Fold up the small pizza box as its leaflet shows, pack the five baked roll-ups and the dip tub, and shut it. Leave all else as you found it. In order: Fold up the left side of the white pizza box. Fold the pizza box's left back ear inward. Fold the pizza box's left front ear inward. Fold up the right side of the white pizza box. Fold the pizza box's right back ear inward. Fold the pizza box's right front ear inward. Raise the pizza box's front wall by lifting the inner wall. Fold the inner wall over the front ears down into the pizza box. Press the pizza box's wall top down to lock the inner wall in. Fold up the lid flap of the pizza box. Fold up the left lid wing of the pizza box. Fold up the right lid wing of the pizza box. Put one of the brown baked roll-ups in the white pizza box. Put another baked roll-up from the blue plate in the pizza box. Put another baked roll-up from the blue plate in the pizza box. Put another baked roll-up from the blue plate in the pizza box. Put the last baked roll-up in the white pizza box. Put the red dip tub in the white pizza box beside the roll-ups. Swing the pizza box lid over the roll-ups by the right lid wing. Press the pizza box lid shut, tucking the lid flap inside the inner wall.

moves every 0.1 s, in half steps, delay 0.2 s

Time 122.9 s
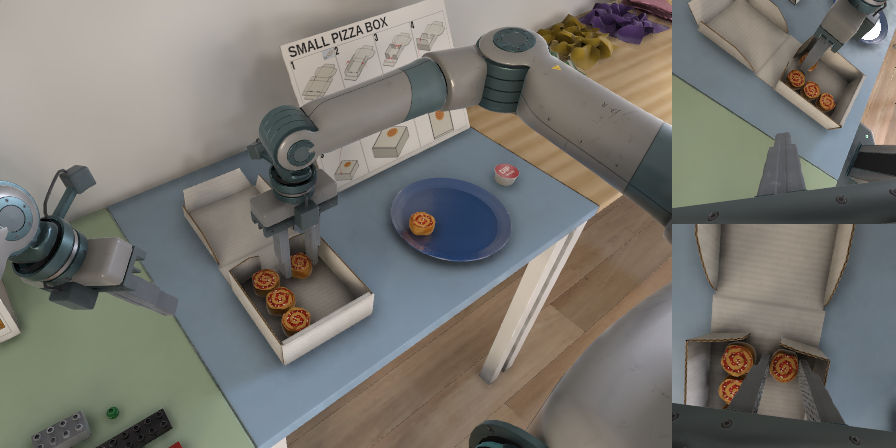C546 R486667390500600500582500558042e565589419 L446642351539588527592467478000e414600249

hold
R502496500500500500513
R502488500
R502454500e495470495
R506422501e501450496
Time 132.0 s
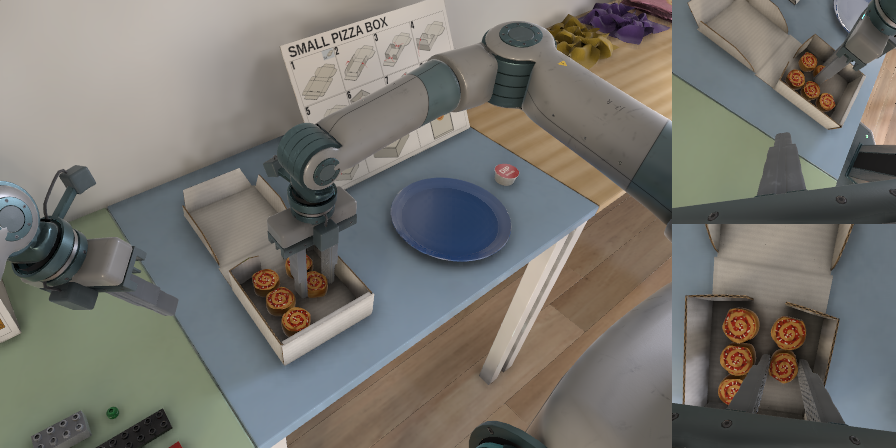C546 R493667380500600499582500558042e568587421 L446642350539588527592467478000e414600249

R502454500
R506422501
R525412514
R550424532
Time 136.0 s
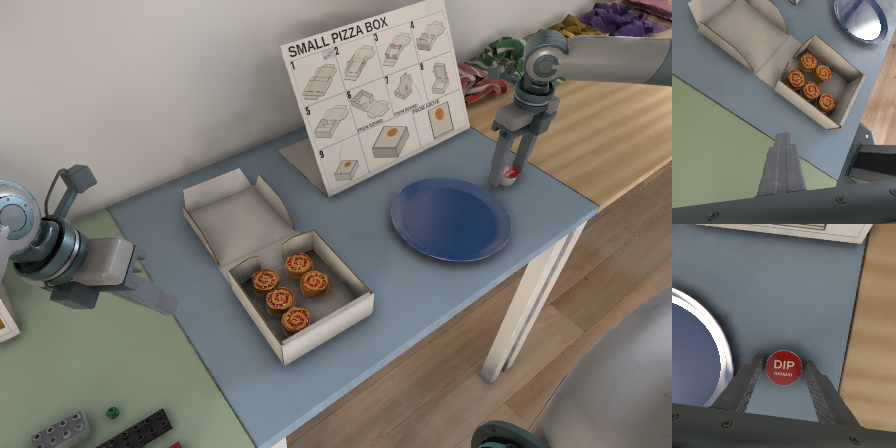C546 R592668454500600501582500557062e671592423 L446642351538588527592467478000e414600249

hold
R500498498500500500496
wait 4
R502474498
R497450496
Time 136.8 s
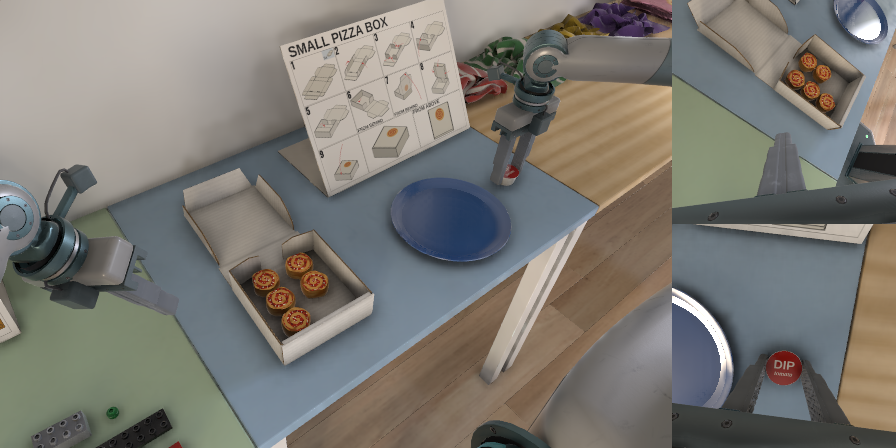C546 R592668454500600500582500557049e671592423 L446642351538588527592467478000e414601249

R480432479
R458434456
R432452432e451474522
R417472416e439474526
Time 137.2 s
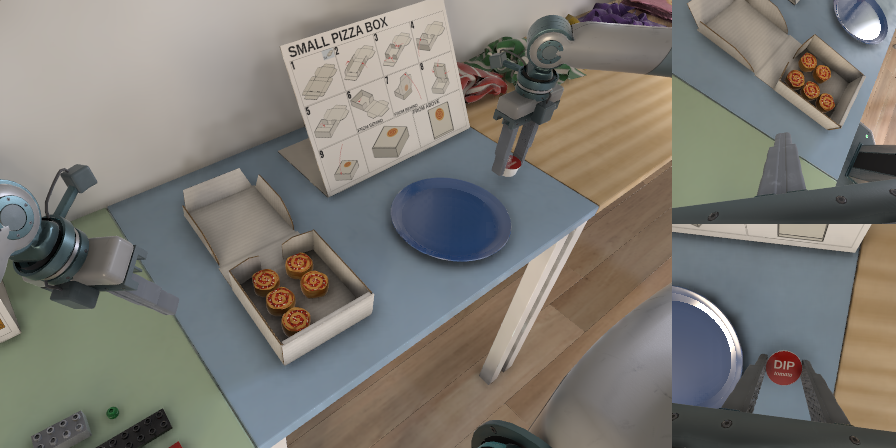C546 R590660452499600501582500557049e671590423 L446642351538588527592467478000e414600249

R408488408
R408492406
R406492406
R407492404
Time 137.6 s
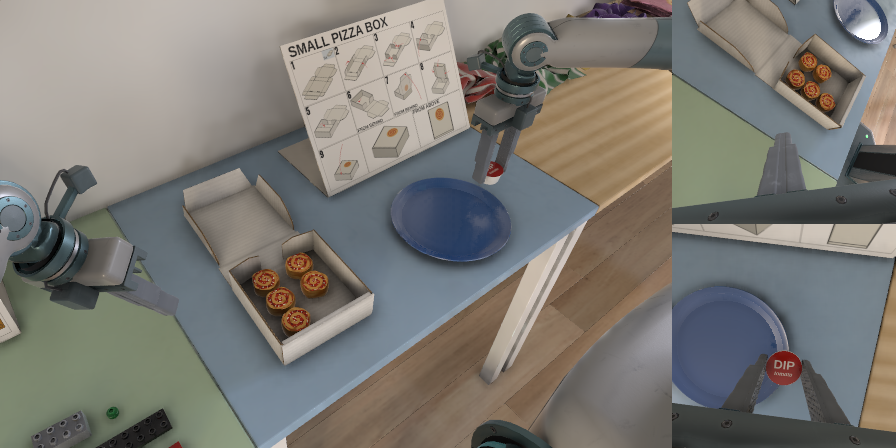C546 R575655438500600501582499557049e661585427 L446642351538588527592467478000e414600249

R407492404e397484525
R408492406e390480520
R406490406
R408492406
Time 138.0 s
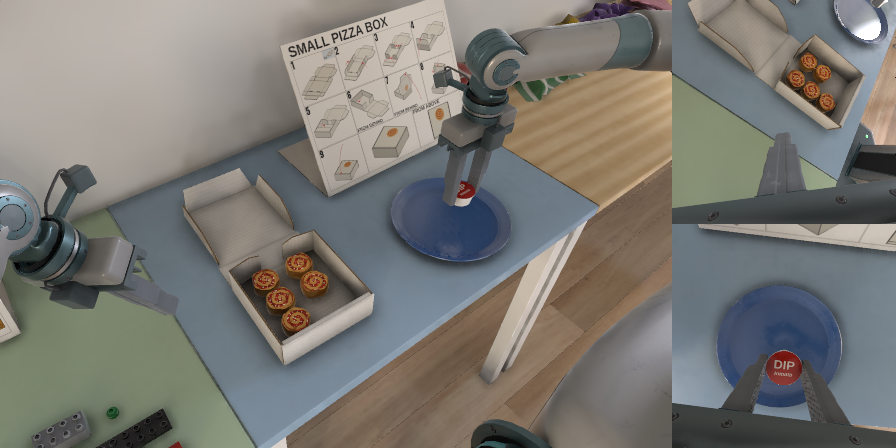C546 R558653421500600501582499557049e644583432 L446642351538588527592467478000e414600249

R408492406
R408492406
R408492406e369484489
R408492408
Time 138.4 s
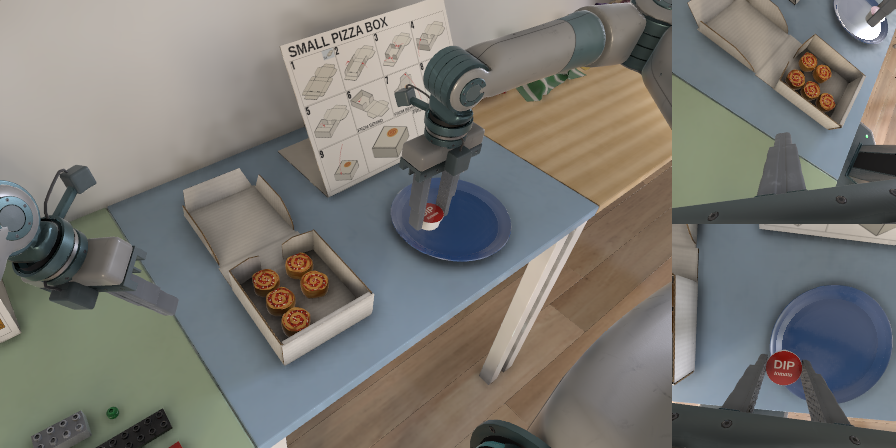C546 R540652404500600501582499557049e622580434 L446642351538588527592467478000e414600249

R406494408
R404496410
R401500415
R400504419
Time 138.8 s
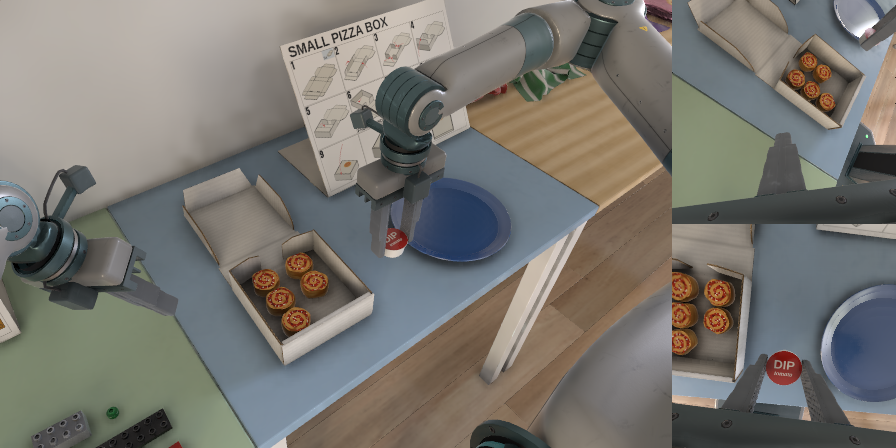C546 R523651387500600501582499557049e598577431 L446642350539588527592467478000e414600249

R407508428e389504453
R421508440e410500456
R451504463e445500471
R479500483e476504488
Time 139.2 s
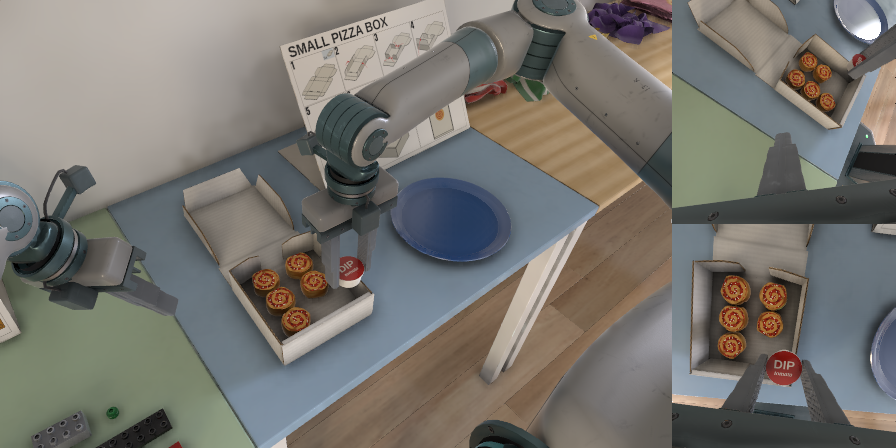C546 R505653373501600500582499557049e575577423 L446642351539588527592467478000e414600249

hold
hold
hold
R502520502
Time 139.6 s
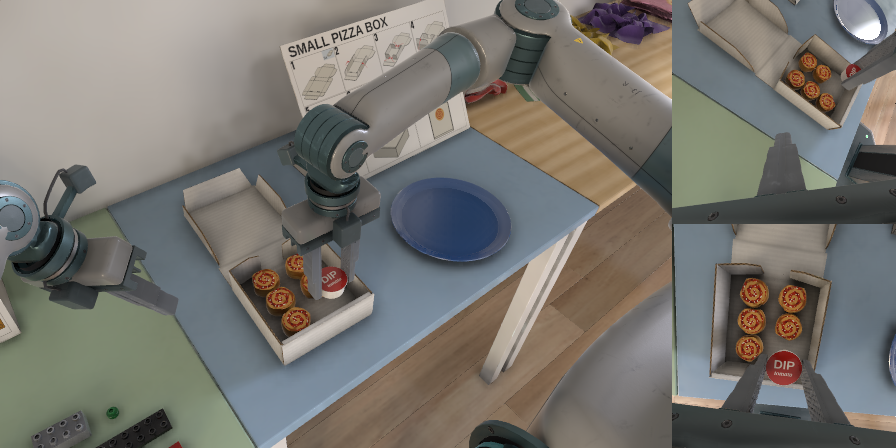C546 R500653369500600500582500557049e568577420 L446642351538588527592467478000e414600250

R504544501
R504562501
R504562499
R502548500500500500500
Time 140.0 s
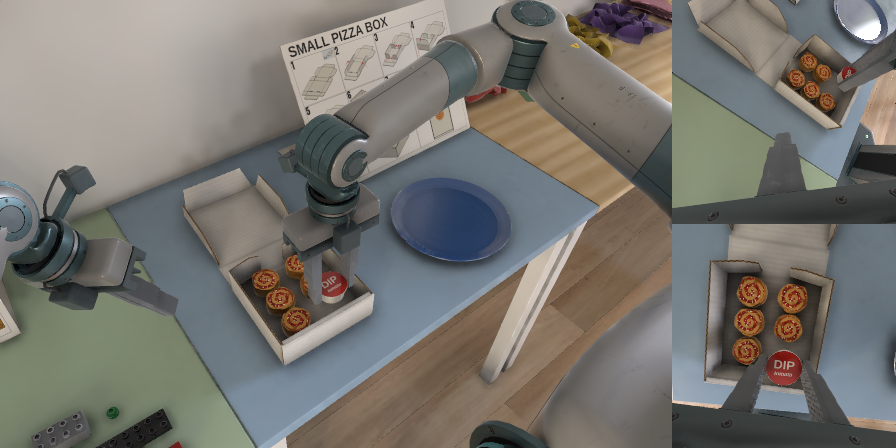C546 R501658369500600500582500557049e568579420 L446642350539588527592467478000e414600249

R502534500
R502516500
hold
hold
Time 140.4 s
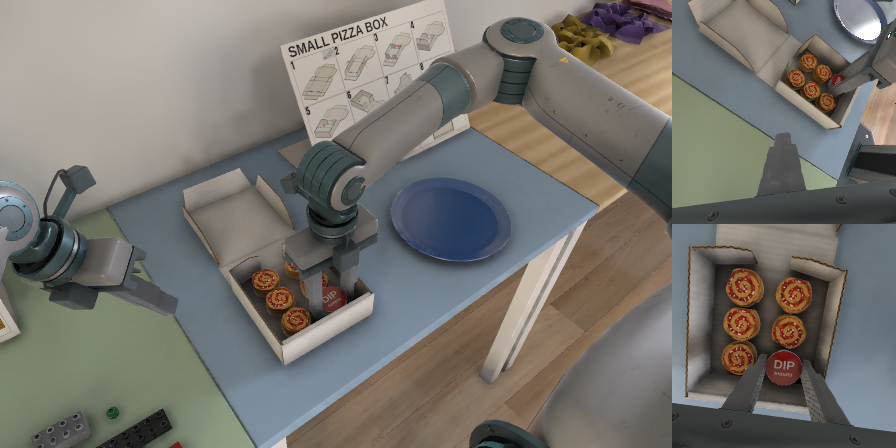C546 R501667370500600500582500557049e567586420 L446642351539588527592467478000e414600249

R502496500500500500510
R502486500500500500509
R502458500
R502428502 L506498501500502500500
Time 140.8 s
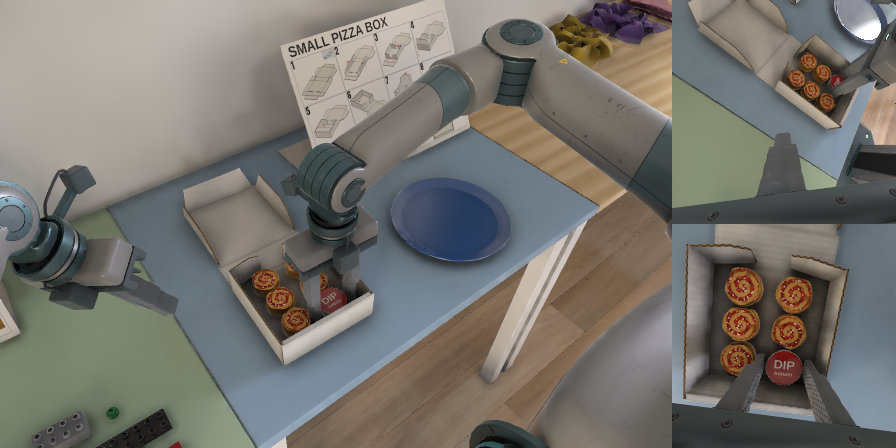C546 R501667370500600500582500557059e567586420 L446642351539588527592467478000e414600249

R495412517 L524500508502516500500
R486414541 L542504520506530499500
R473442573e517470503 L555508528508540497500
R461470599 L558508531508542497500
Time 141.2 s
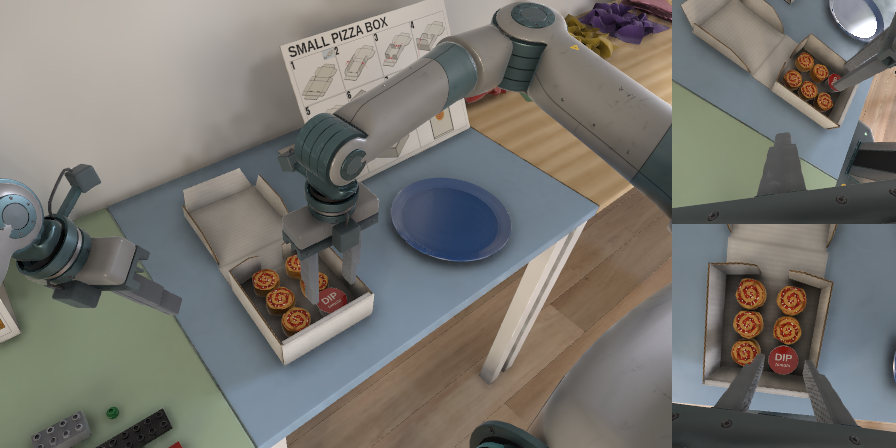C546 R500655371500600501582500557058e569580420 L448642351540588526590467473000e414600251

R456490615 L557508529508542497500
R454496619500500500500 L557508527508542497500
R453500619 L559508525508544497500
R451502619 L557506525508544497500
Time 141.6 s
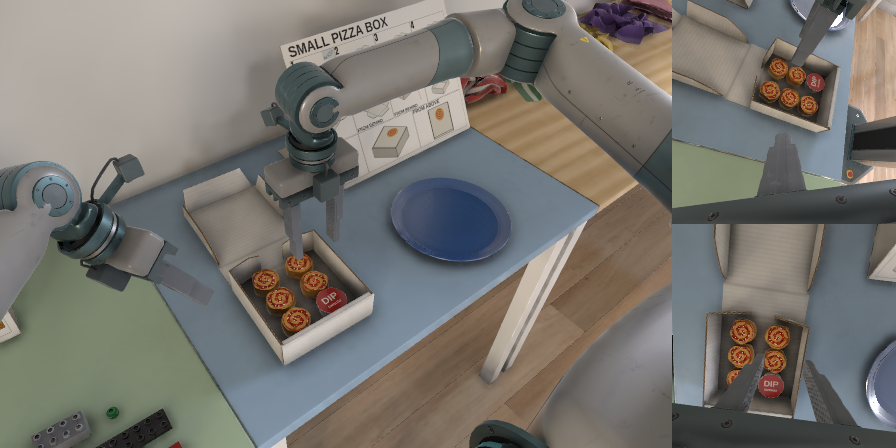C546 R493649389501600500582500557058e571577421 L458644357548586518579467449000e413603261

R448508618e467518485 L546506521508542497500
R444514615e456520477 L535508515508540497500
R439520611e442524467 L528526512506526497500
R436528606 L529544514
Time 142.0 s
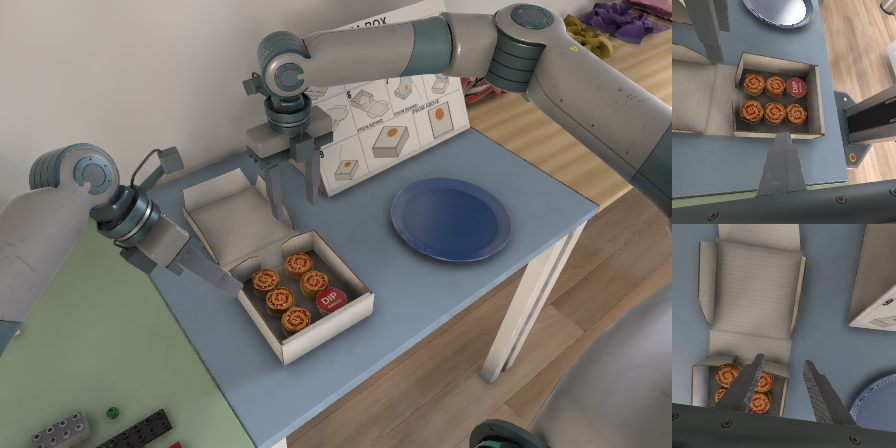C546 R483650411501600499582500557058e568581420 L467646361553584508562468428000e414607273

R443540596 L522550511e504518513
R452552581 L513542506500500502500e503514508
R470558553 L506532501500500502500
R486558527 L504524497
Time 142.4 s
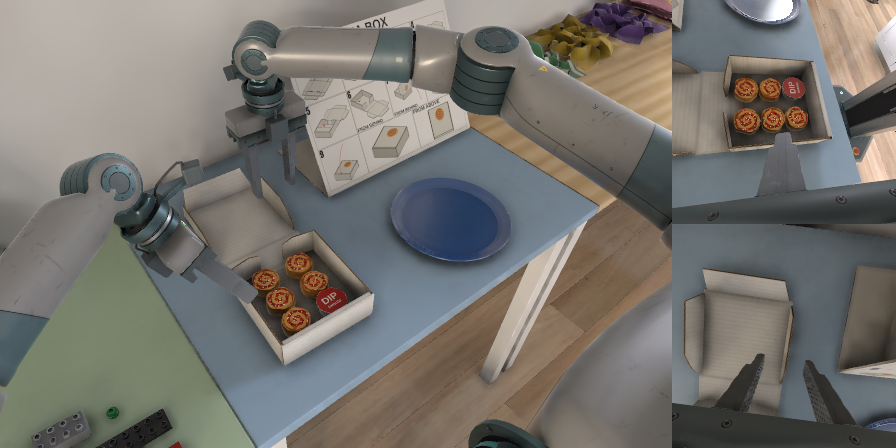C546 R472656429501600498582500557058e557586413 L471653363555584505555469422000e415610278

R497540509 L502516498
hold
hold
hold
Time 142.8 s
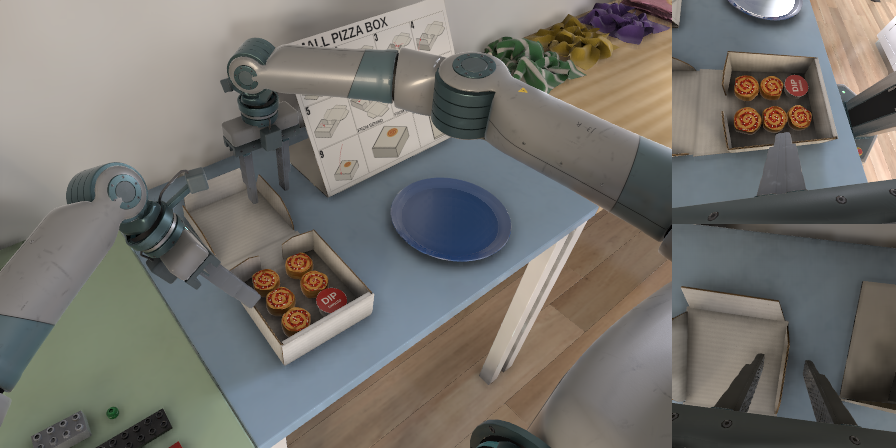C546 R469665434500600499582500557058e550593408 L471656364555584506555469422000e415612278

hold
R500502500500500500460
R500504500500500502460
R500504498500498502462
hold
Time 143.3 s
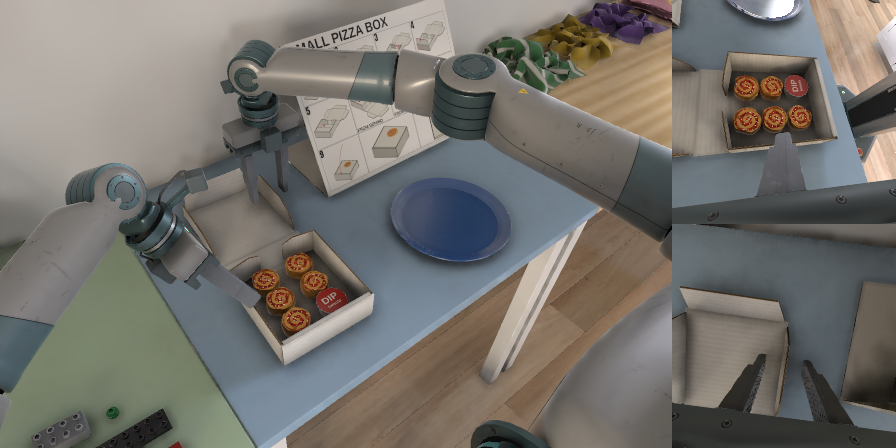C546 R469665435500600500582500557038e550593408 L471656364555583506555469422000e415612278

hold
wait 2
R502494500504500501506
R504484497507500503500
R507466493513500508500
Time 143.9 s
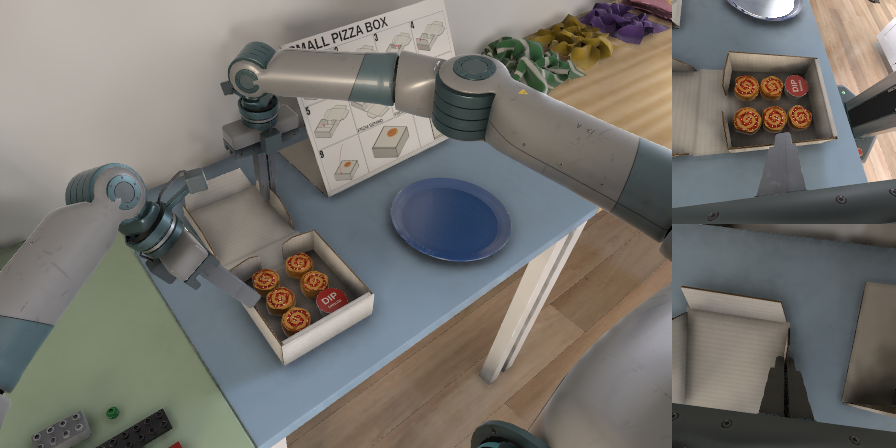C546 R468666434500600500582500558002e550594408 L471656364555583506555469422000e415612278

R512450486516500514500
R519438477521500515500e566446542
R525434468521500517500e567440538
R530432459523498517500e562438530
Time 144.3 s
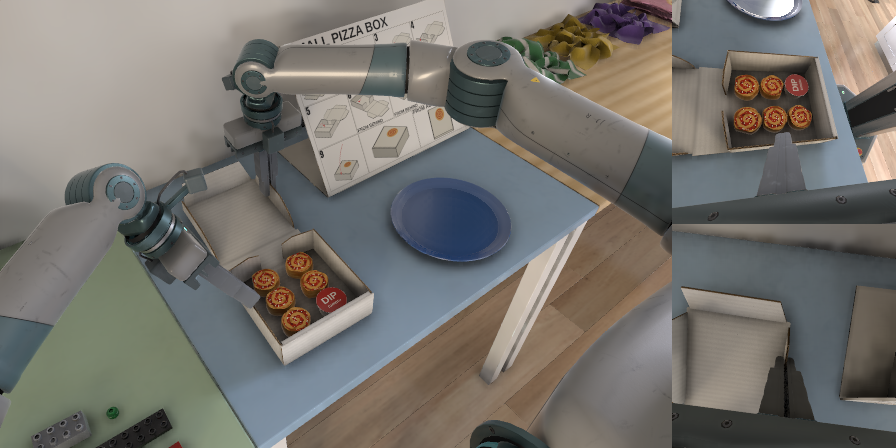C546 R469661434495599509582499558003e557589414 L471656364555583505554469422000e415612278

R533434452523498517500e561442525
R536436446523498517500e549444516
R539440439525498516500e544448511
R544446434525498516500e539448506
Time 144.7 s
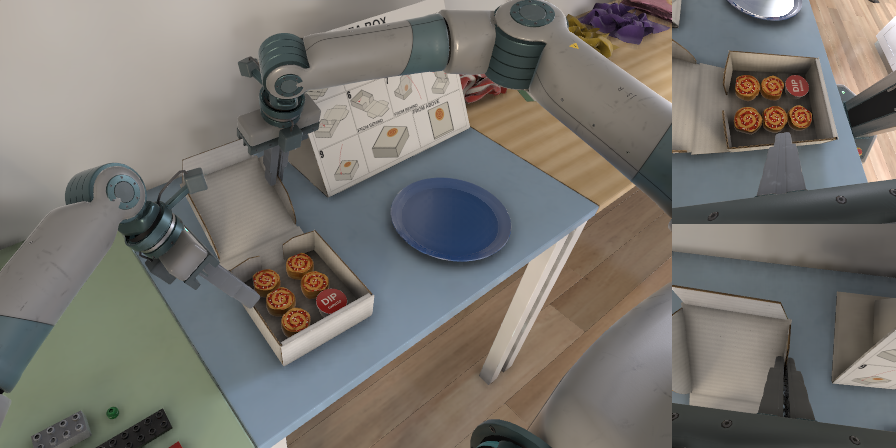C546 R473649428483595525582500557003e570578420 L471656364555583505555469422000e415612278

R548452431525500518500
R551460425526500520500
R554468420526500522506
R555480414526500522500
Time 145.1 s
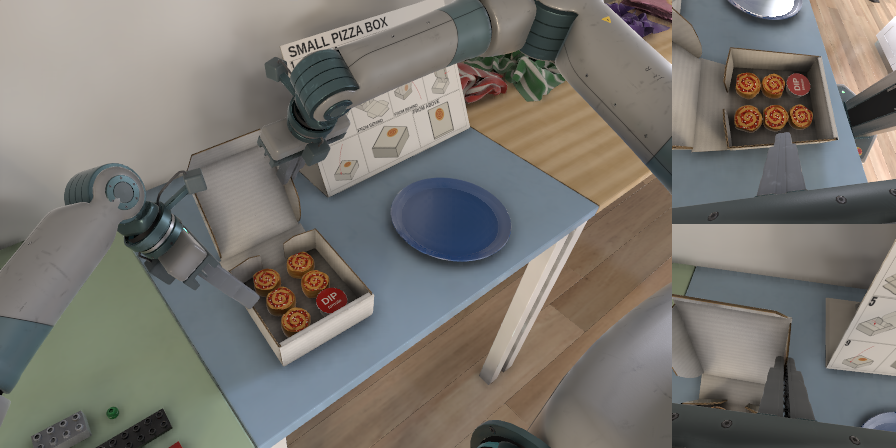C546 R481639417472587541581499558003e577567422 L471656363555584505555469422000e415612278

R555492412526500522506e475484482
R553506412526500522506e453496475
R551518417526500524506e437512472
R545528426524500522506e424530468
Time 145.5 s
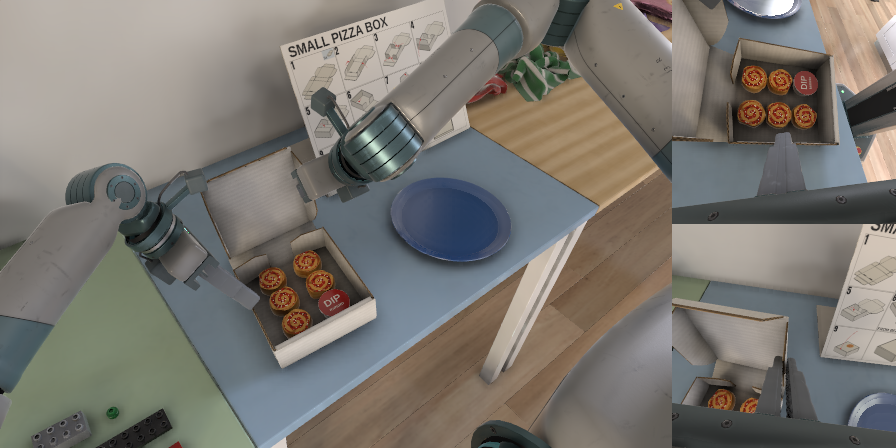C546 R491635403461572557582498558007e577562420 L471656363555584505554469422000e415612278

R536532437522500521506e416524457
R528534451519500517500e416514447
R522536460519498515506e421524448
R517538467517498516500e428544455
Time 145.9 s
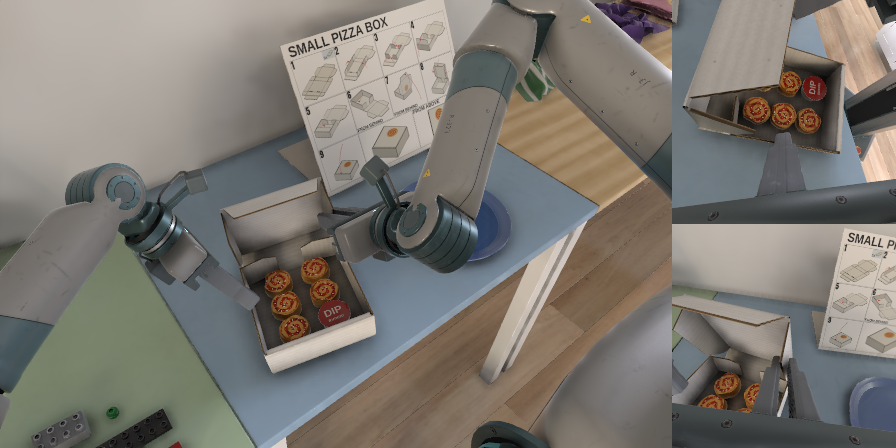C546 R499639391453555569582498557011e563564413 L471656363555584505554469422000e415612278

R511540470516496514500e432556458
R506542475516496514500e428536443
R503540479514496510500e430508428
R505524491511500506497e448496440
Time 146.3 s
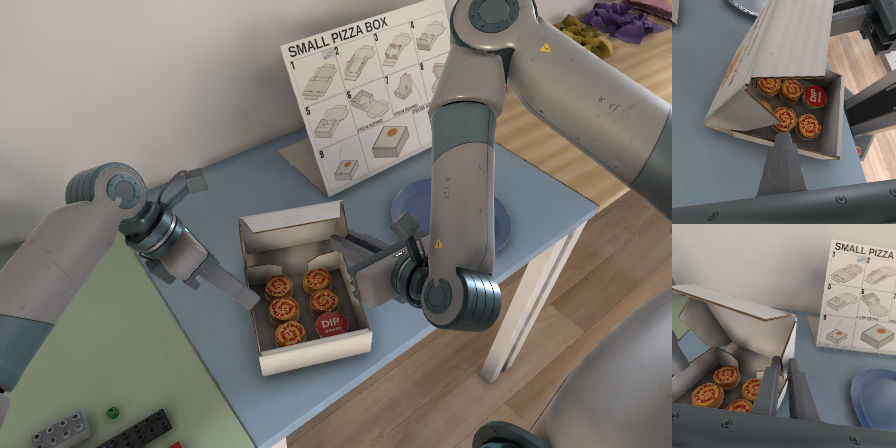C546 R504645386449541576583500556012e550570404 L471656363555584505554469422000e415612278

R504508497e477492469
hold
R502500502500500500500
hold
